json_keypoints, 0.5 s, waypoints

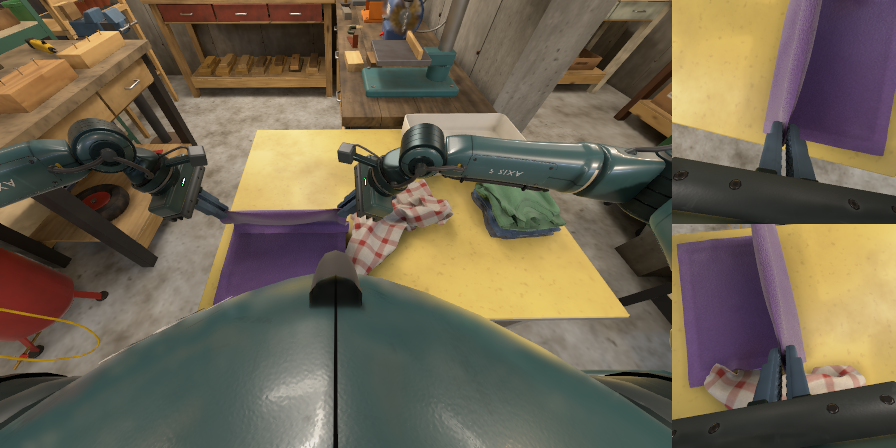R 418 -17 938, 16 52 -84, 98 1 19, 7. L 414 251 937, 18 -35 -92, -98 -1 -19, 6. Base. Head 0 54. Camera 102 0 1324, 58 0 -81, 0 -100 0
{"right": {"points": [398.7, -80.3, 1038.6, 404.7, -17.5, 935.7, 430.7, -17.1, 940.8]}, "left": {"points": [392.3, 292.9, 1047.7, 401.2, 250.5, 935.0, 427.1, 250.8, 940.0]}, "base": [0.0, 0.0, 0.000], "head": [-0.001, 0.948]}

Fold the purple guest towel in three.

{"right": {"points": [333.5, -86.7, 1011.5, 344.4, -17.6, 913.0, 370.6, -17.2, 919.9]}, "left": {"points": [332.2, 292.0, 1026.2, 341.0, 249.4, 913.6, 367.5, 249.7, 918.8]}, "base": [-0.2, -0.5, 0.000], "head": [-0.001, 0.934]}
